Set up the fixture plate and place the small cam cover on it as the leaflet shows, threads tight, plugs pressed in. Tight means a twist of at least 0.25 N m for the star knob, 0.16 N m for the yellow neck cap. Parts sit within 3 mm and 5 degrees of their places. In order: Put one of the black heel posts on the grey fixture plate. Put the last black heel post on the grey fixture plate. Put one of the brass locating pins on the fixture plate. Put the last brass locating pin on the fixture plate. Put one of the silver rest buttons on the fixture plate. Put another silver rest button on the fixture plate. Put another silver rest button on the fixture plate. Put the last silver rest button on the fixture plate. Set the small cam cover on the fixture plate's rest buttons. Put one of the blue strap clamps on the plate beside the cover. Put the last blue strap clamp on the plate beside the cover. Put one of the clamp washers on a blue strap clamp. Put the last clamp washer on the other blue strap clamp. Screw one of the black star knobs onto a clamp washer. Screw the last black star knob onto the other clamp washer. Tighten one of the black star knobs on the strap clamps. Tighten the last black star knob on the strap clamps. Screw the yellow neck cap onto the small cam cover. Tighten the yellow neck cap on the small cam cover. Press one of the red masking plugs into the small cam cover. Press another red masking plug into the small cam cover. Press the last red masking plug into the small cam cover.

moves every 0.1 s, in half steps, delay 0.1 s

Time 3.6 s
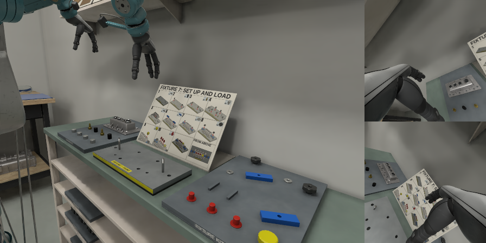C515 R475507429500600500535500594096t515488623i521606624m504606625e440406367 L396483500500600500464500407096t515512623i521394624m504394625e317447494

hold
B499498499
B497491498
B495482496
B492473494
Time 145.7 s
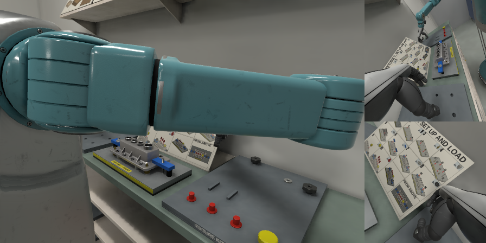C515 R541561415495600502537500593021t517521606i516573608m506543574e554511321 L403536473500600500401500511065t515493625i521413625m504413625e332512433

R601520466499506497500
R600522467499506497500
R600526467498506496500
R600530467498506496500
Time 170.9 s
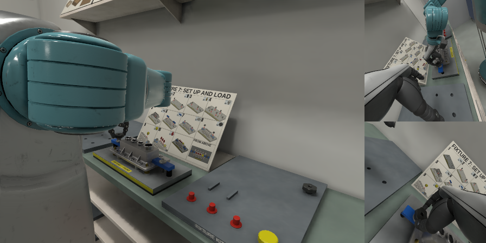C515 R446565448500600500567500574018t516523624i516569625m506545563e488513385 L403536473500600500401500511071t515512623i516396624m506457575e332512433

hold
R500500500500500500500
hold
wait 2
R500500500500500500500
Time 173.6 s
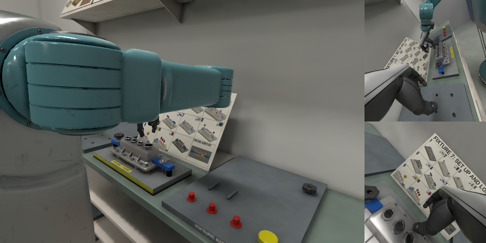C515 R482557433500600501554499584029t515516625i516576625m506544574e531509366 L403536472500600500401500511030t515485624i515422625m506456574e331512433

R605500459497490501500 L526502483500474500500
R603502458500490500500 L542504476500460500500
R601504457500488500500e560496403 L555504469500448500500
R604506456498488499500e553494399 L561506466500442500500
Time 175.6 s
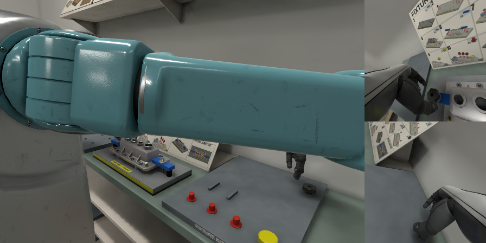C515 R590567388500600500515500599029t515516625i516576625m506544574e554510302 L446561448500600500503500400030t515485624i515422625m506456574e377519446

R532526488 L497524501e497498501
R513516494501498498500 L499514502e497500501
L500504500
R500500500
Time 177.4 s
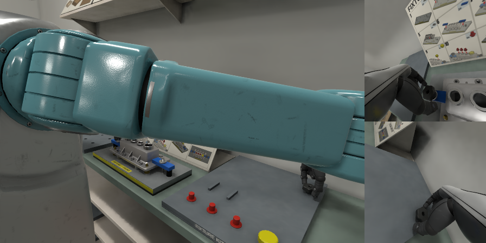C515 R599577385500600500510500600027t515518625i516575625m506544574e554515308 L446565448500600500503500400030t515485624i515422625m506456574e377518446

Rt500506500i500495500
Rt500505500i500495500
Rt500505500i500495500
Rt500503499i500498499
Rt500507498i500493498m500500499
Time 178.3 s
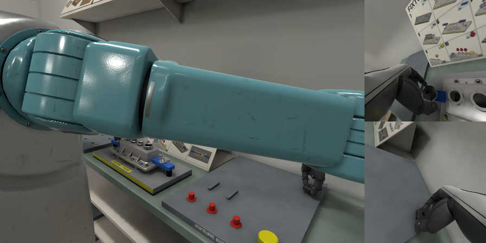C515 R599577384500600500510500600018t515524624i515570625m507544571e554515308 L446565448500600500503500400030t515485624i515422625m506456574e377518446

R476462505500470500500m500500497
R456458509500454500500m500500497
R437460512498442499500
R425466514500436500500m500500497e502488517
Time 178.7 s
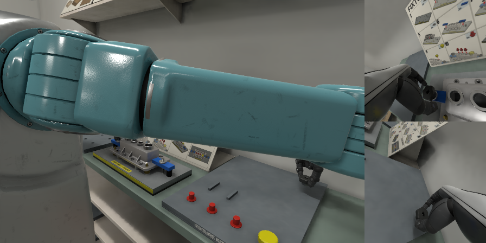C515 R593569386500600500485500599017t515524624i516570625m507544567e554513309 L446565448500600500503500400030t515485624i515422625m506456574e377518446

R418474515499434502500e501488522
R415478516499434502500m500500497
R415482516499434502500
R415484516499434502500
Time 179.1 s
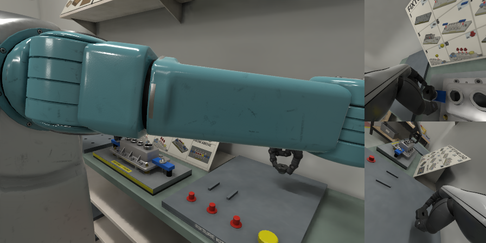C515 R577564389500600500445500583017t515524624i516570625m507544564e554511312 L446565448500600500503500400030t515485624i515422625m506456574e377519446

R414486517500434500500
R415488516500434500500
R415488516499434502500
R415490516499434502500e491494552
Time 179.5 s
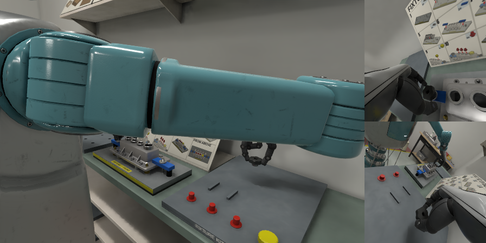C515 R559561392501600501412500547017t515524624i516570625m507544563e554512320 L446565448500600500503500400030t515485624i515422625m506456574e377519446

R415492516500436500500e490492554
R415492516500436500500
R415492516497436501500
R414494517497436501500
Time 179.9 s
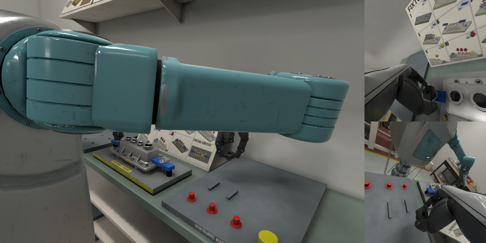C515 R541559396500600501400500500017t515524624i516570625m507544563e551511331 L446565448500600500503500400030t515485624i515422625m506456574e377518446

R414494517500434500500
R415496516500434500500e469496565
R415496516500436500500e466494568
R413498515499436502500e460486569
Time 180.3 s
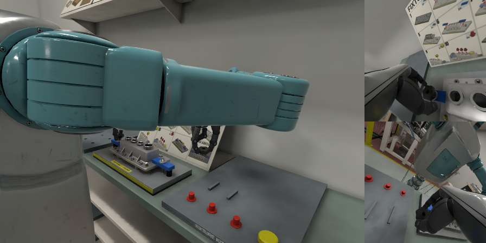C515 R522558399500600500412500453017t515525624i516570625m507544563e546511345 L446565448500600500503500400030t515485624i515422625m506456574e377518446

R413500515499436502500e454470573
R417500517500438500500e449458565
R422504515500442500500e445462563
R437506512500452500500e450470550
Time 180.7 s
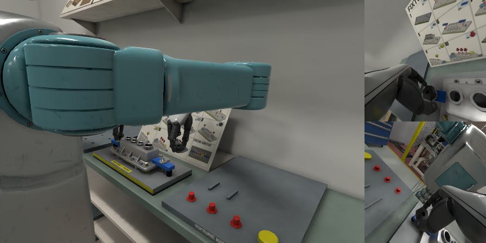C515 R501557403500600500449500414017t515525624i516570625m507544563e533504363 L446565448500600500503500400030t515485624i515422625m506456574e377518446

R458510508500466500500e463480532
R477506503502480501500
hold
hold
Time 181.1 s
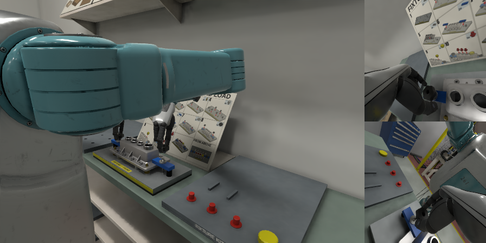C515 R493559405500600500469500405017t515525624i516570625m507544563e528501368 L445565448500600500503500400030t515485624i515422625m506456574e377518446

R502500501
hold
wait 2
Rt502513497m500501499
hold
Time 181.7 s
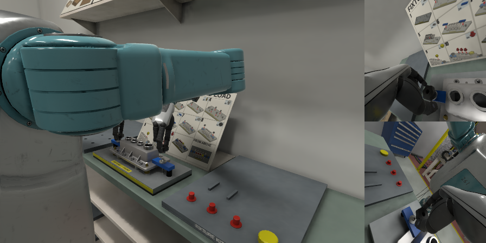C515 R493559405500600500469500405017t515525624i516570625m507544563e528501368 L446565448500600500503500400030t515485624i515422625m506456574e377518446

hold
R500502500
R501508503
R501510503
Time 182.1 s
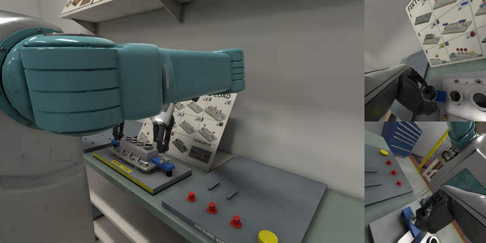C515 R493559405500600500469500405018t516525624i516570625m507545562e528501368 L446565448500600500503500400030t515485624i515422625m506456574e377518446

R502510501
R500510500
R500510500
R500510500
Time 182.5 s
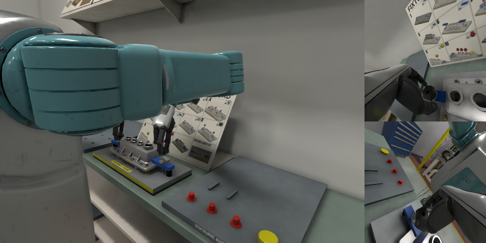C515 R494561405500600500469500405018t516525624i516570625m507545562e528503368 L446565448500600500503500400030t515485624i515422625m506456574e377518446

R500508500
R500508500
R500510500
R500510500
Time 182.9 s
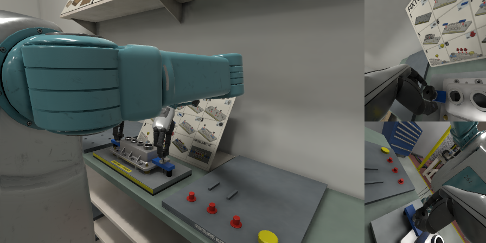C515 R494563405500600500469500405018t516525624i516570625m507545562e528504368 L446565448500600500503500400030t515485624i515422625m506456574e377518446

R500510500
R500508500
hold
R500502500
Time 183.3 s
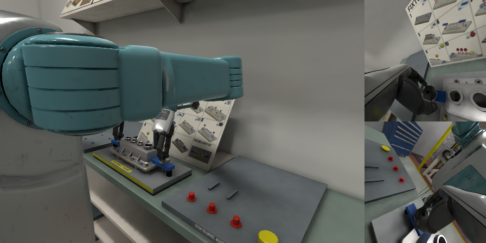C515 R494565405500600500469500405018t516524624i516570625m507545562e527505368 L446565448500600500503500400030t515485624i515422625m506456574e377518446

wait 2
Lt500495500i500505500
hold
Lt500495500i500505500
Lt500496500i500505500
Lt500496500i500505500
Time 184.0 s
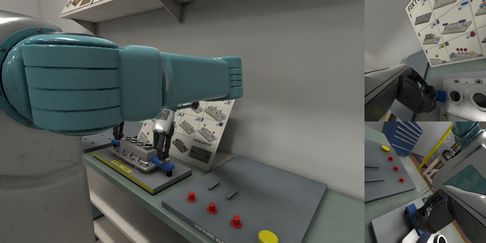C515 R494565405500600500469500405018t516524624i516569625m507545562e527505368 L446565448500600500503500400022t515479624i515428625m506456574e377518446

Lt500496500i500505500
Lt500496500i499500500
Lt500498499i500503499
Lt500494499i501509498m500500498
Lt501489498i502514497m500500497
R500502500500522500500 L502500501500520500500t501488497i502514497m500500497
R500502500500564500500e532502472 L502500501500558500500t501487497m500500497
R498502499500594500500 L500500500500586500500m500500497
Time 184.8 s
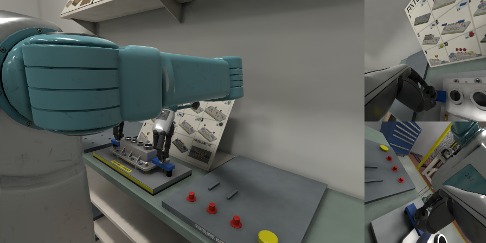C515 R494565405500600500463500407018t516525624i516569625m507545562e528505368 L446565448500600500497500400018t515476624i515431625m506456571e375518446

R498502499500602500500e557502441 L500500500500594500500m500500497
R497502501499604502500 L500500500498594499500m500500497
R497502501499604502500e556494424 L500500500498596499500e426478485
R497502501502604501500 L501500498498594499500m500500497
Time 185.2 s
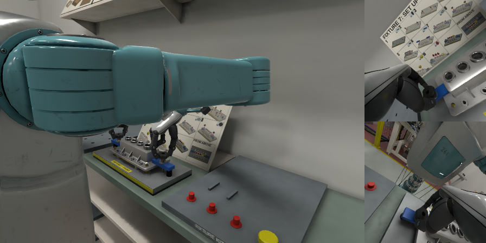C515 R493566405501600500411501454018t516524624i516569625m507545562e539505356 L446565448499600500436500423017t516476624i515431625m506456568e358515444

R497502501502602501500 L499500497498592499500
R497502501501598503500e533476431 L498500499498590499500m500500497e484480495
R497502501501592503500 L500500500499584497500
R499504502500586500500e510444462 L500500500500578500500
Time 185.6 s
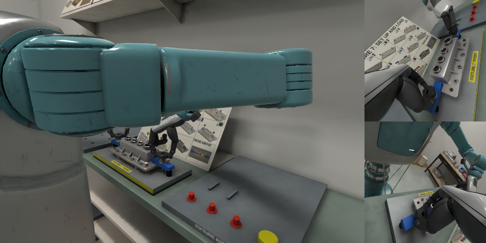C515 R493566405501600500406501535018t516524624i516568625m507545562e549500337 L446565448500600500401500489017t515475624i515430625m506456564e350510442

R499502502500576500500 L500500500500570500500i502514497m500499499
R499502502502566501500 L500500500500562500500
R497504501501562503500e503492488 L498500499500558500500
R497504501499566502500e509532489 L498500499500562500500e541508510
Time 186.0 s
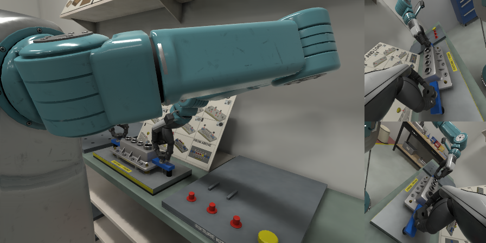C515 R493566405501600500437501578018t515523624i516568625m507545562e549491334 L446565448501600500407500538018t515475624i515430626m506455563e356512444

R499504502500574500500 L500500500499568502500
R499504502501580498500 L500500500500572500500
R501504503501590498500 L498502499502582501500
R501502503500600500500 L498502499502590501500
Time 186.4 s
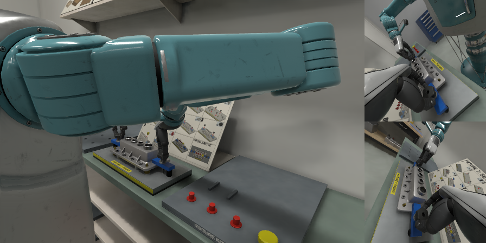C515 R493566405500600499480501598018t514523624i516568625m507545562e550497335 L446565448501600499432501573018t515475624i515430626m506455563e365514446

R501502503502604501500e465518581 L498502499502594501500e593488503
R501504503501604498500 L500502500502596501500
R502502501501604498500 L499500502502596501500e590484492
R502504501499604497500t505514497i501489498e437506586 L499502502501594503500
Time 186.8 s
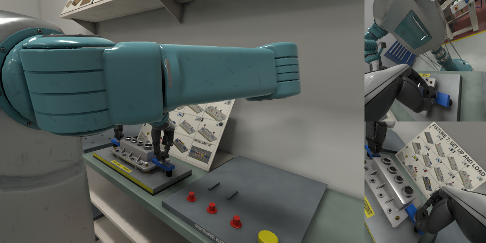C515 R493566406499600500560501580018t514523624i516568625m507545562e541502354 L446565448501600499503501600018t515476624i516431626m506455563e389512445

R502504501499604497500e428470581 L500502500502594501500e573464485
R502504501499604497500e424442572 L497502501502596501500e560454484
R503504499498606499500e429450556 L499502502502596501500e548456484
R503502499498598499500 L499500502502588501500
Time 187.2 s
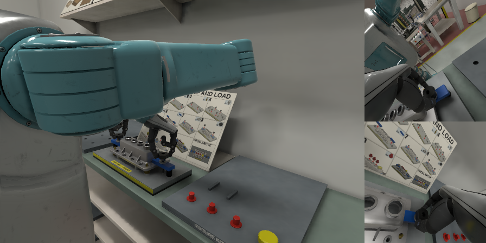C515 R493566406499600500597500526018t515523624i515568625m507545562e530496366 L446565448500600499561500579018t516477624i516432625m506455563e400506443

R502502501498562499500 L499500502502554501500
L499502502500520500500
hold
hold
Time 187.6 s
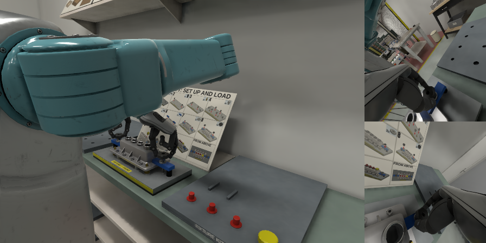C515 R494566405499600500598501480018t516523624i515568625m507545562e523495371 L446565448500600500588500547018t515477624i516432625m506455563e404503441

R500500500
hold
hold
hold
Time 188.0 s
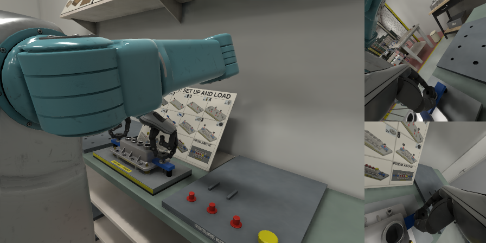C515 R494566405500600500598500480018t516523624i515568625m507545562e523495371 L446565448500600499588501547018t515477624i516432625m506455563e404503441

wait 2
Rt502515497
hold
Rt501514497i501489497 Lt501487497i501512497
R500502500500502500500t501507499i501495499 Lt500494499i500506499
R502504501500504500500t500499500i501500500e494492503 L499500502500502500500t500501500i501500500
R502504501500504500500i500501500 Li500499500e503490499
Rt501499500i500502500 L502502501500502500500t501501500i501498500
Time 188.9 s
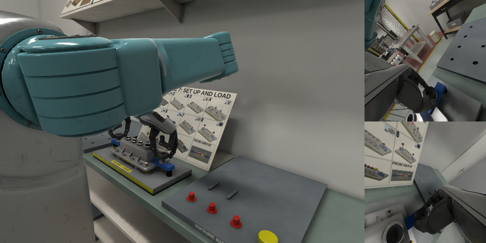C515 R494566405500600500598500478020t515522625i516569625m507545562e523494371 L445565448500600499589501546020t515478624i515431626m506455563e404503441

Rt501498500i500502500 Lt500501500i500498500
Rt501497500i500503500 Lt500503500i500497500
R500500500500474500500t500494500i500506500m500499505e500480496 L500500500500476500500t500505500i500493500m500501505e496494500
R500500500500432500500t499496500m500499506 L500500500500438500500i500495500m500502507
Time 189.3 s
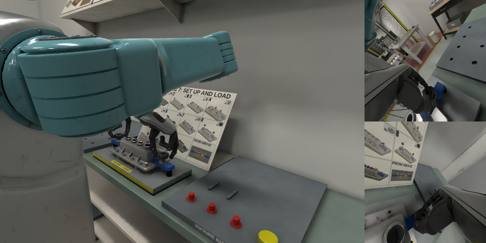C515 R494566406500600500598500480024t516519625i516572625m507545563e523494371 L446566448500600499588501548024t515480624i516427626m506455563e404502441

R500498500500406500500m500500506e530468469 L500498500502412501500m500502507
R498500499500398500500m500500506 L500500500500404500500m500500506
R498500499500396500500m500500505 L500500500501404498500m500499504e438506520
R500500500500398500500m500499504 L498500499500406500500m500499503
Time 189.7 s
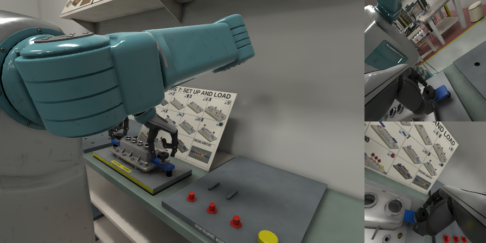C515 R494566406500600500588500547029t515516625i516577625m507544571e528488365 L446566448500600500542500591028t515484624i516423626m506457572e399503443

R500500500502398501500 L500500500498406499500
R500500500501398503500 L500500500498406499500
R500498500499398502500e552492414 L499500502500406500500e406494506
R500500500499396502500e534480425 L498500499501404498500
